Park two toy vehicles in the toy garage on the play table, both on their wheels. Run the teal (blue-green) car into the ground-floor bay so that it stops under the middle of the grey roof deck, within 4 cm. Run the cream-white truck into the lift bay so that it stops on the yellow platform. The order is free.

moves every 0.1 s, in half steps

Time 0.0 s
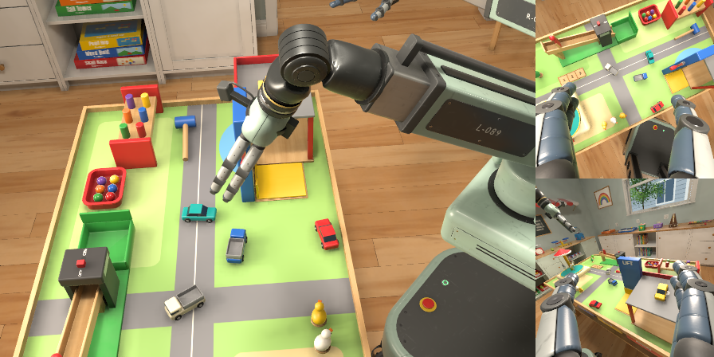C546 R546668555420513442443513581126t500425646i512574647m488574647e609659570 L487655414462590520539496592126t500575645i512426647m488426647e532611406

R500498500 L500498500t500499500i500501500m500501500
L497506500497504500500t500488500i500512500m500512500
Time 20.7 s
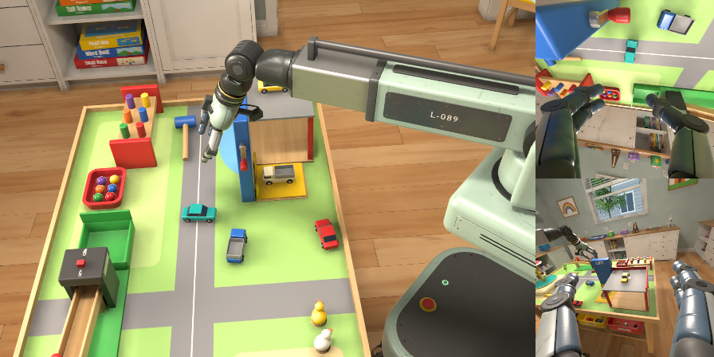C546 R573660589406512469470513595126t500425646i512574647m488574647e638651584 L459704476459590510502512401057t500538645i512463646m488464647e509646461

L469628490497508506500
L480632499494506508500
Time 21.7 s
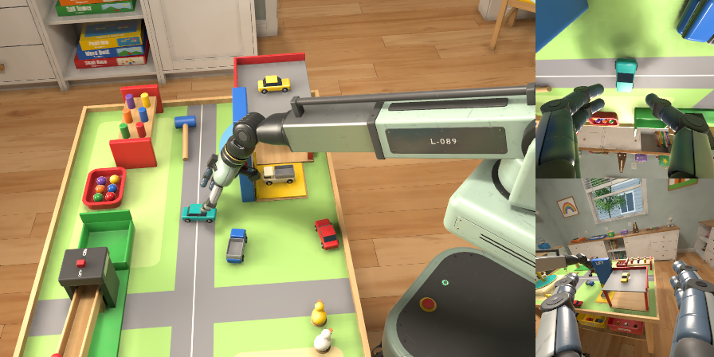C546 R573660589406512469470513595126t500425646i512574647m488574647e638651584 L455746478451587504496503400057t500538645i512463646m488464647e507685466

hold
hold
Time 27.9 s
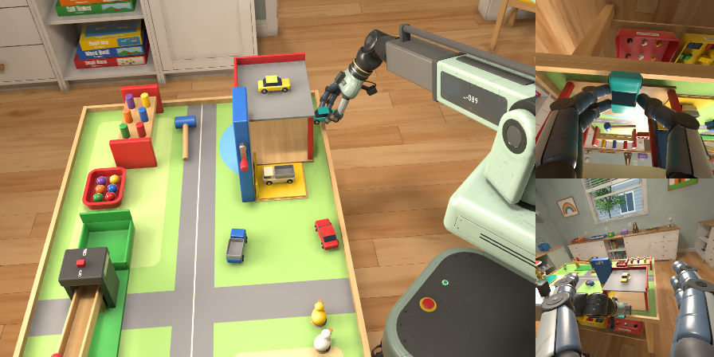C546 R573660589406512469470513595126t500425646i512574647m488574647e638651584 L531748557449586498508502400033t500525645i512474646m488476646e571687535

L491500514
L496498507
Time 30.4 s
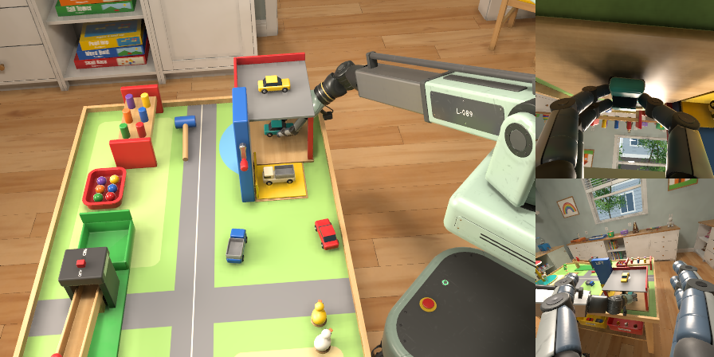C546 R573660589406512469470513595126t500425646i512574647m488574647e638651584 L499759556425566496507503400036t500527646i512474646m488475647e555708537

Lt500503500i500497500m500496500
Lt500505500i500495500m500494500
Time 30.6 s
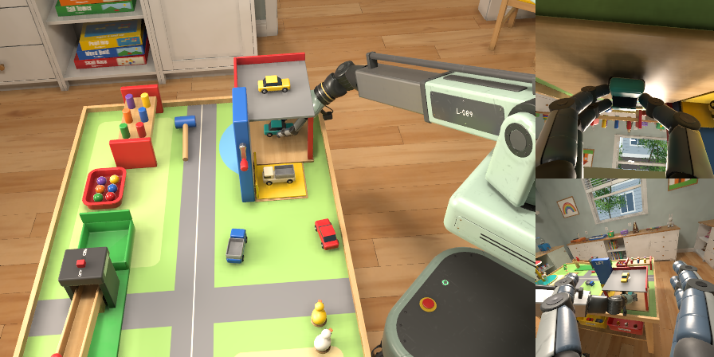C546 R573660589406512469470513595126t500425646i512574647m488574647e638651584 L499759556425566496507503400039t500529646i512472647m488473647e555708537

Lt500508500i500492500m500491500
Lt500506500i500495500m500494500
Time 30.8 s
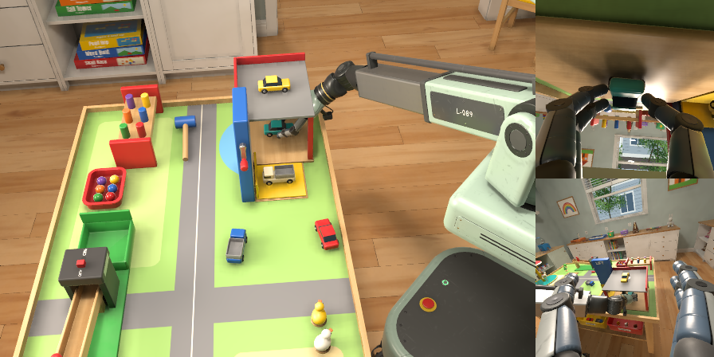C546 R573660589406512469470513595126t500425646i512574647m488574647e638651584 L499759556425566496507503400048t500533646i512468647m488468647e555708537

hold
Lt500501500
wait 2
L506496500500500497500t500504500i500495500m500495500
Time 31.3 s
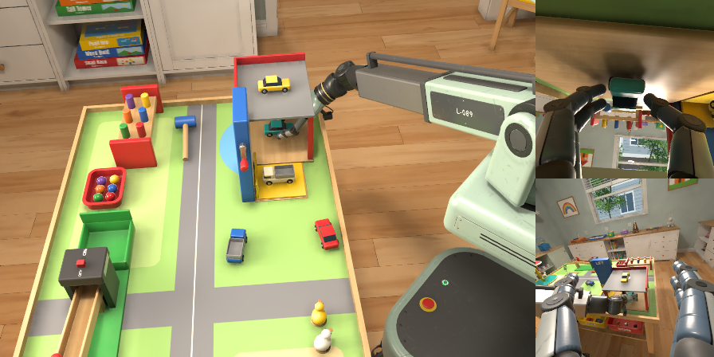C546 R573660589406512469470513595126t500425646i512574647m488574647e638651584 L499759556425566496507503400051t500535645i512467647m488466647e555708537

L517494501500500494500
L534490501502500487500i500496500m500496500
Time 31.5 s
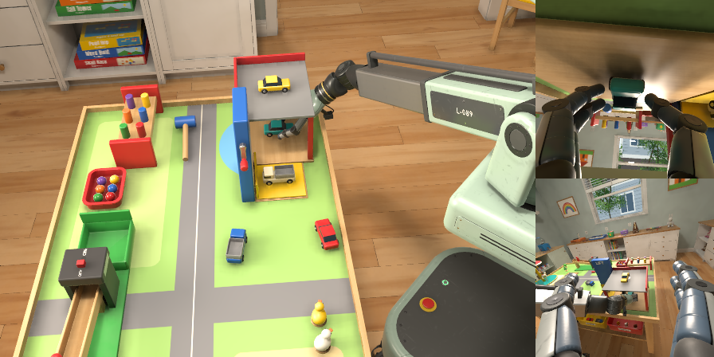C546 R573660589406512469470513595126t500425646i512574647m488574647e638651584 L500759556425567496507503400057t500538645i512464647m488464647e556707537

L549488503502500482500
L562482505501500477500
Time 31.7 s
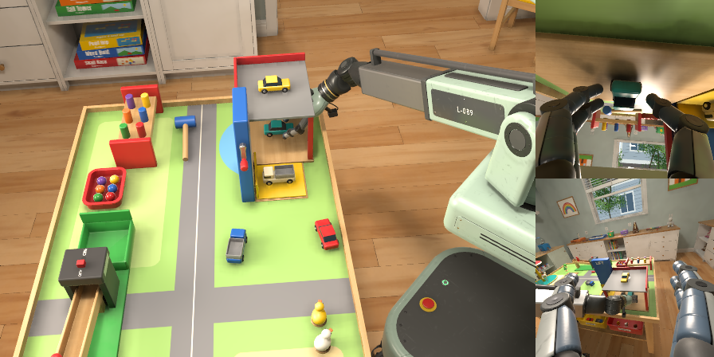C546 R573660589406512469470513595126t500425646i512574647m488574647e638651584 L504758556429570497507503400059t500539645i512462646m488462647e557705537

L572476507502502476500
L580464507502502476500
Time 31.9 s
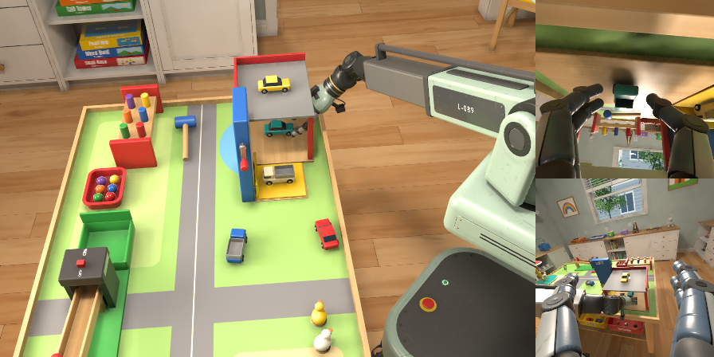C546 R573660589406512469470513595126t500425646i512574647m488574647e638651584 L510756557434575497507503400059t500539645i512462646m488462647e560701537

L585456506502500479500
L589442507501500480500
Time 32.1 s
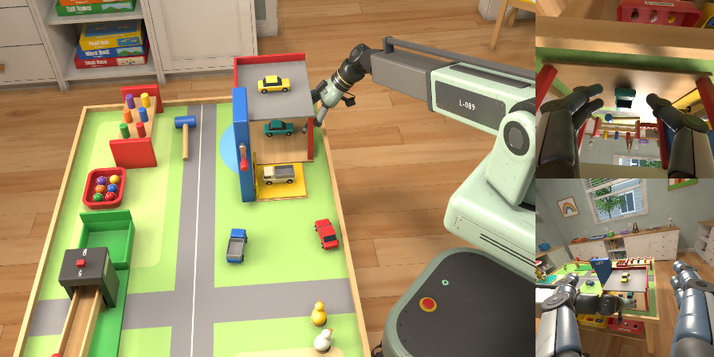C546 R573660589406512469470513595126t500425646i512574647m488574647e638651584 L518753557439579498507503400059t500539645i512462646m488462647e564695537

L593436506501500483500
L592432507501500483500
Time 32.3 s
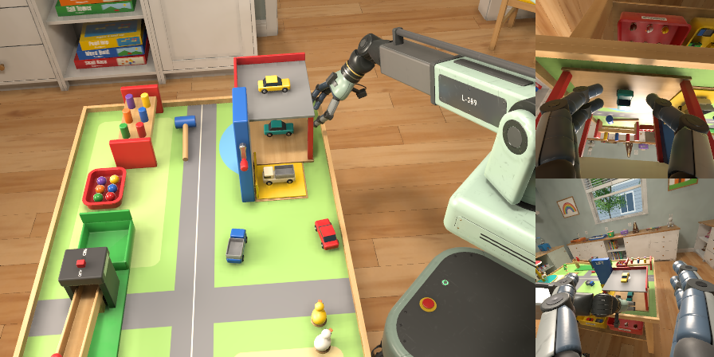C546 R573660589406512469470513595126t500425646i512574647m488574647e638651584 L526747558443582498507503400059t500539645i512462646m488462647e569689536

L585436506500500486500
L565450505500500489500
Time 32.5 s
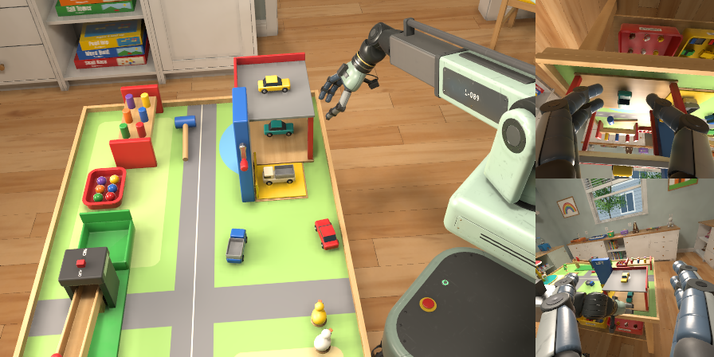C546 R573660589406512469470513595126t500425646i512574647m488574647e638651584 L534742558447585499507503400059t500539645i512462646m488462647e574683536

L547464503
L524482502500500494500
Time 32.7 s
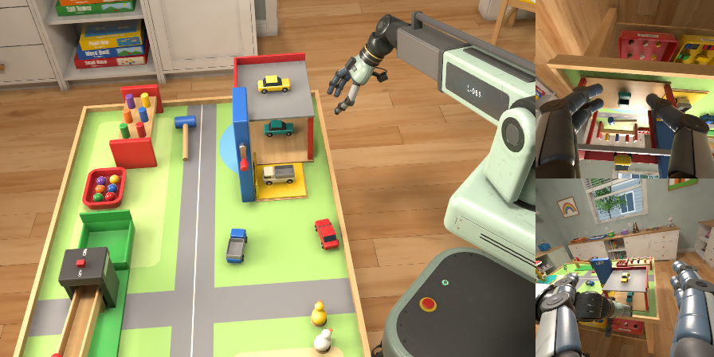C546 R573660589406512469470513595126t500425646i512574647m488574647e638651584 L539738559449586499507503400059t500539645i512462646m488462647e577679536

L510492502500500497500
hold
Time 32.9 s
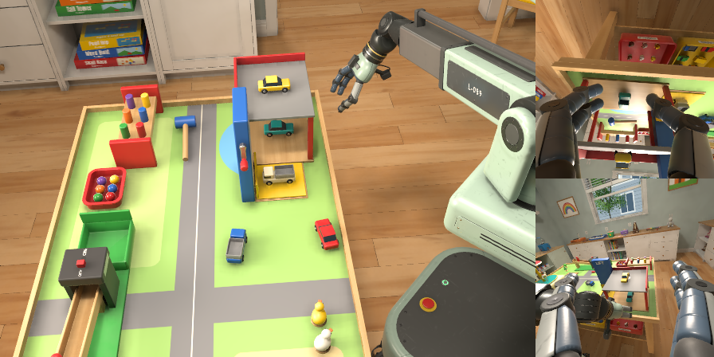C546 R573660589406512469470513595126t500425646i512574647m488574647e638651584 L541737559450587499507503400059t500539645i512462646m488462647e578678536

L499498499
hold
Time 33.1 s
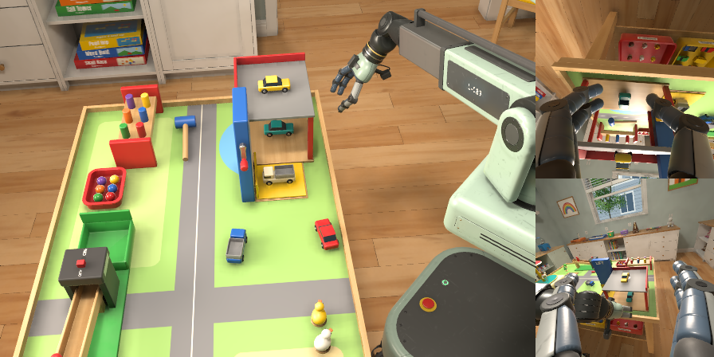C546 R573660589406512469470513595126t500425646i512574647m488574647e638651584 L540738559450587499507503400059t500539645i512462646m488462647e578678536

hold
hold
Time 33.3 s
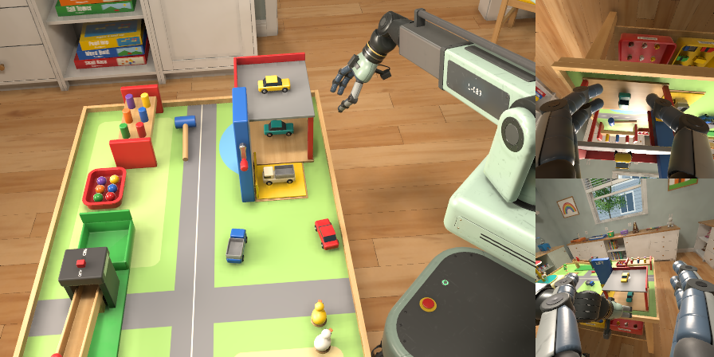C546 R573660589406512469470513595126t500425646i512574647m488574647e638651584 L540737559450587499507503400059t500539645i512462646m488462647e578678536

L499500499
hold
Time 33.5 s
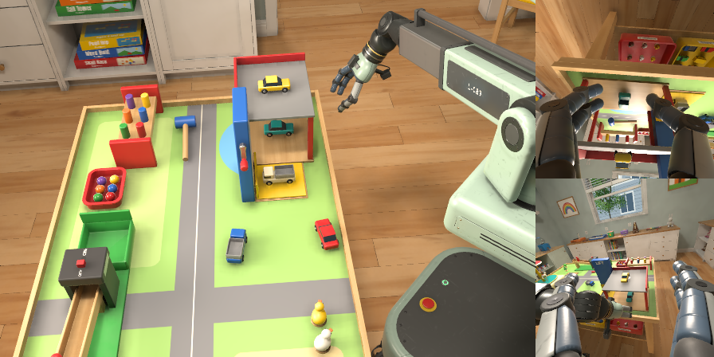C546 R573660589406512469470513595126t500425646i512574647m488574647e638651584 L540737559450587499507503400059t500539645i512462646m488462647e578678536

hold
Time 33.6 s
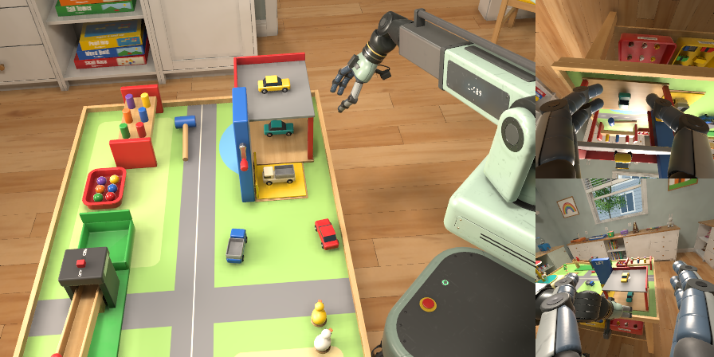C546 R573660589406512469470513595126t500425646i512574647m488574647e638651584 L540738559450587499507503400059t500539645i512462646m488462647e578678536

L499498499
done
